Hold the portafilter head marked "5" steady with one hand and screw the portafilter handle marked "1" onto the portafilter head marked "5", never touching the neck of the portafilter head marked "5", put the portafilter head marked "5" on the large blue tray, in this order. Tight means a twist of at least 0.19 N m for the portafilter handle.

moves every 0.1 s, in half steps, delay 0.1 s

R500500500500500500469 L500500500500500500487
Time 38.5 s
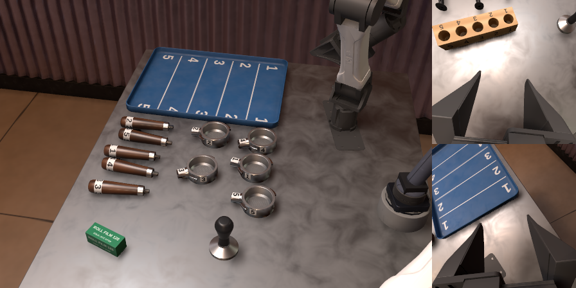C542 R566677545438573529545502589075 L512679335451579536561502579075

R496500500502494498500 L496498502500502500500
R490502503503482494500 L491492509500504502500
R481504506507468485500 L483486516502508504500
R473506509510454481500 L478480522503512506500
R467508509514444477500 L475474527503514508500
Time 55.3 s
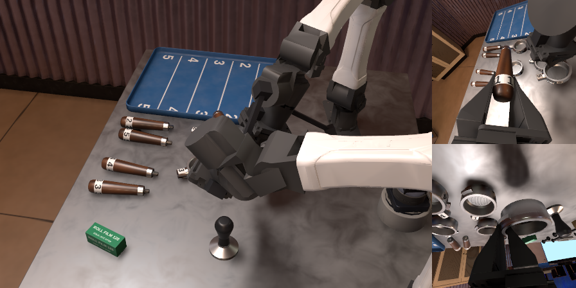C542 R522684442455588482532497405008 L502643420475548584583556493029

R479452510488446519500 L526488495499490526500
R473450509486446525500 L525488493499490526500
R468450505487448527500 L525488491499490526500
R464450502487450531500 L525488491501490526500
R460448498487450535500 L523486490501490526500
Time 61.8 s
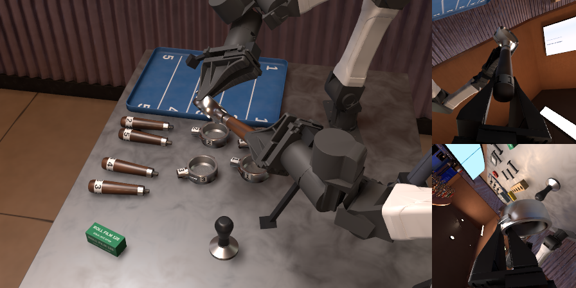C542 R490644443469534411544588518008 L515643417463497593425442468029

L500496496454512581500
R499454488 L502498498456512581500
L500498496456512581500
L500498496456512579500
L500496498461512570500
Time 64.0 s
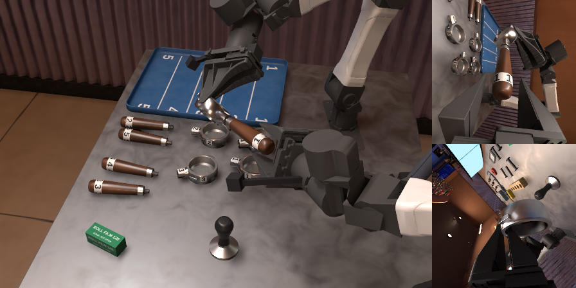C542 R491644442470534411543588519008 L517643415472522594519406528056

L487498507524496455500
L487498509539492432500
L492496505552486414500
L498496500557484406500
L500502500556484402500
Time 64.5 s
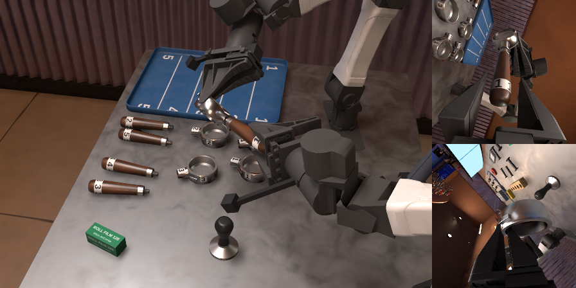C542 R491644442470534411543588519008 L514643416473510596476403503056

L500504500556484400500
L500504498554482402500
L498502496556482402500
L498502498556482402500
L500502500556482402500
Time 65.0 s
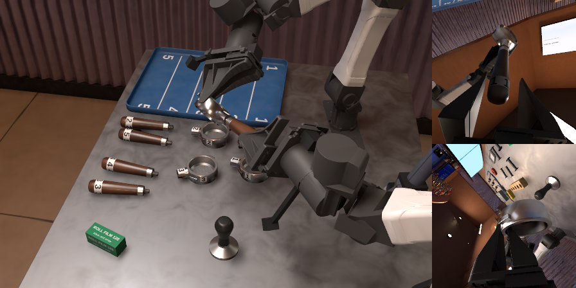C542 R491644442470534411543588519008 L514643416459492591417462459056

L498502498556480402500
L498502500556482402500
L500502500556482402500
L500500500556482402500
L500496500557482404500
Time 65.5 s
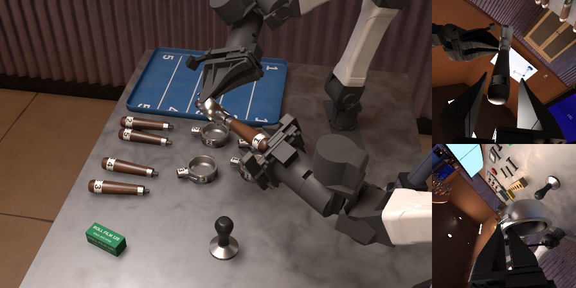C542 R491644442470534411543588519008 L514644416438495578433556451056

L500494500559482404500
L500496500559480404500
L500496500556480402500
L500496500555482406500
L500496500548486419500
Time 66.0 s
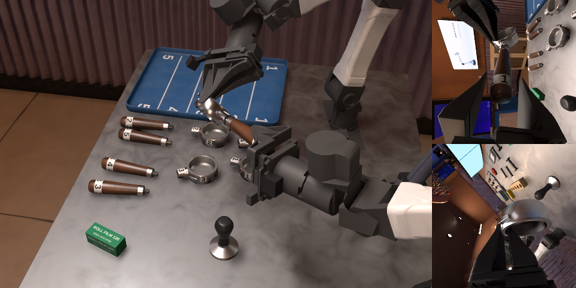C542 R491644442470534411543588519008 L514644416430516570510599487056

L502498502538488436500
L502496502522494464500
hold
L502498502502500498500
hold
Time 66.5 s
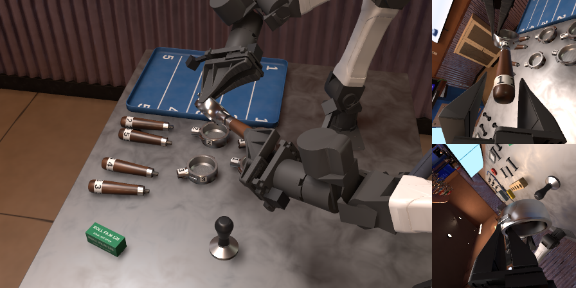C542 R491644442470534411543588519008 L514644416434528570553584515056

hold
L504494498498496500500
L508492497498492500460
L508492497498494500460
L504494500500496500460
L500496500500498500471
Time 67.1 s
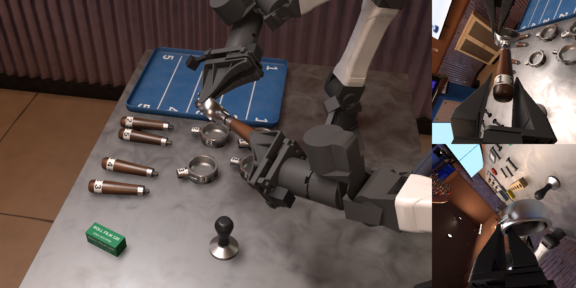C542 R491644442470534411543588519008 L515643416432529567552584516029

L500496500498500504500
L500496500488504521500
L500496500474508543500
L500496500459514568500
L502496502446518586500
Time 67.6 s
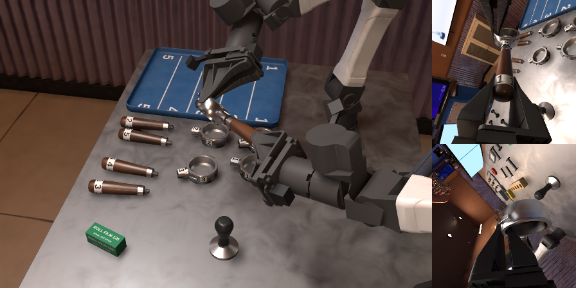C542 R491643442470534411543588519008 L515643415430526566541591507029

L502496502441520594500
L500498498439518597500
L500498500440520599500
L498498500440518599500
L500498502439518597500
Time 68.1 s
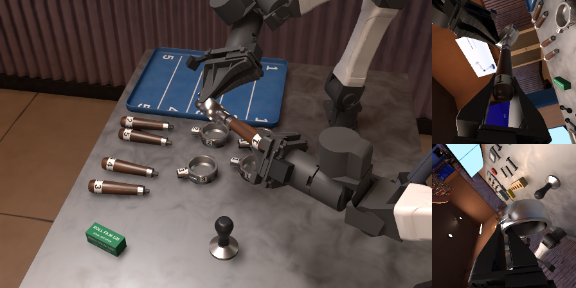C542 R491644442470534411543588519008 L515643415429503571464585461029

L498498498439518597500
L496500498439518597500
L498500500440518599500
L498500500439518597500
L498498500439518597500
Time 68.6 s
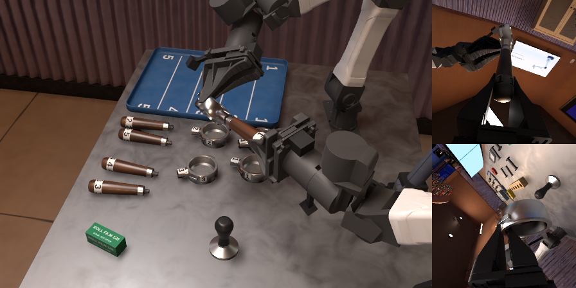C542 R491643442470534411544588519008 L516643416447490584415504447029

L498498500439518597500
L498498498439516597500
L498498498441516596500
L496498498440516599500
L496498498439516597500
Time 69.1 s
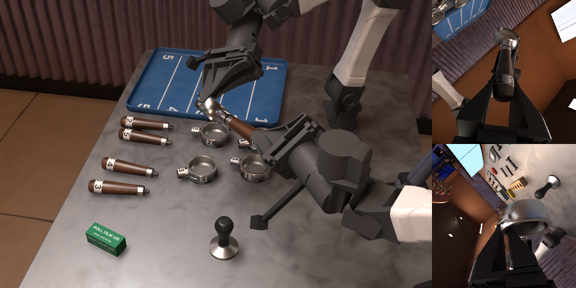C542 R491643442470534411543588519008 L516643416467501594443420481029

L496496498443516592500
L496496496452514579500
L498496498460510564500
L498496498478506536500
L496496496491500515500
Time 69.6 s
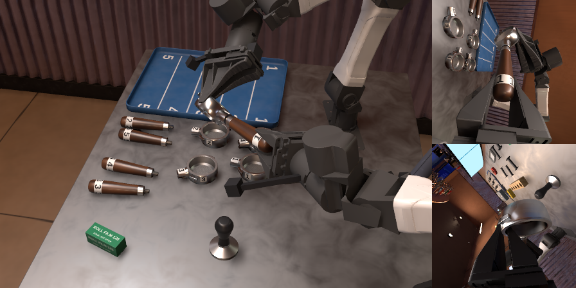C542 R491643442470534411543588519008 L516643416472522593512404526029

hold
hold
L496496496500498502519
hold
hold
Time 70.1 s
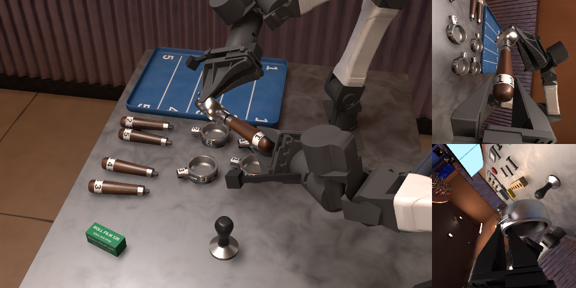C542 R491643442470534411543588519008 L516643416472524593517406529048

hold
L498496498502498498500
L498498498514494478500
L498496498530490455500
L500498498545484427500
L500498500557482408500
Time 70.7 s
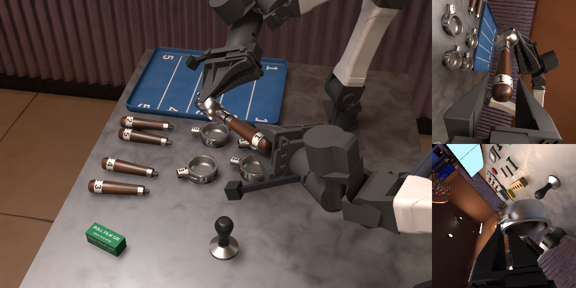C542 R491643442470534411543588519008 L516643416472517594496402517048

L500500498564480397500
L502500500566480397500
L500500500566480395500
L498500500566478393500
L500502502566480395500
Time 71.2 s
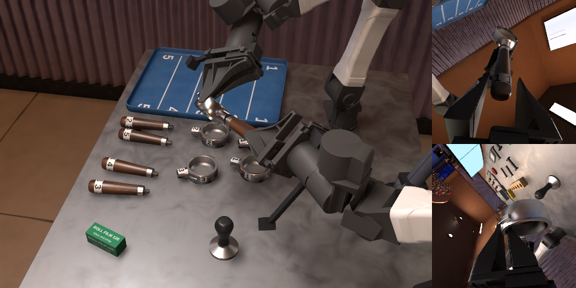C542 R491643442470534411543588519008 L516642416460495591424447463048

L500502498566478395500
L500502498566480397500
L500502500566480395500
L500502502566480395500
L500502500564478395500
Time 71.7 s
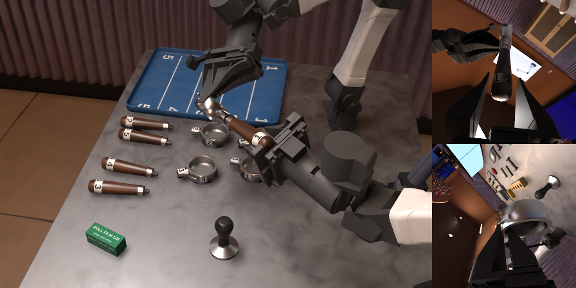C542 R491643442470534411543588519008 L515643416437494578431550447048

L500496500566478397500
L500494500566478397500
L500494500566478397500
L500496500564478399500
L500496500555482412500
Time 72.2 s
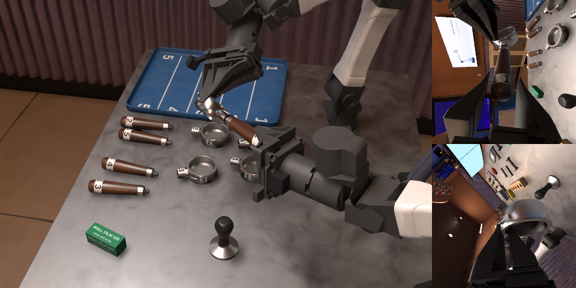C542 R491643442470534411543588519008 L515643416428517567512599487048

L500496498544486433460
L500496500524492461460
L500498500509496485460
L502500500502500496500
L500500500498500502500
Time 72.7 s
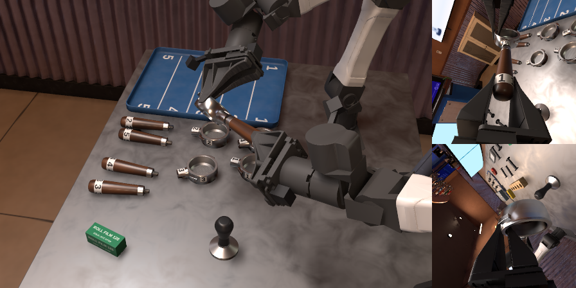C542 R491643442470534411543588519008 L515643416432528567549586514029

L500500502486504522500
L498500498471510547500
L500500500453516575500
L502500502441518594500
L500500498436520603500
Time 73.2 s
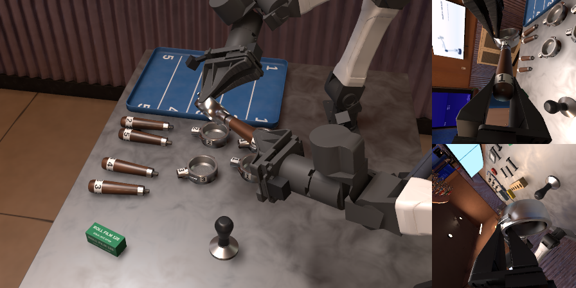C542 R491644442470534411543588519008 L516643416428518567515598490029

L498500498432520607500
L500500500432520607500
L500500502434520605500
L498500500434520605500
L498500500434520607500
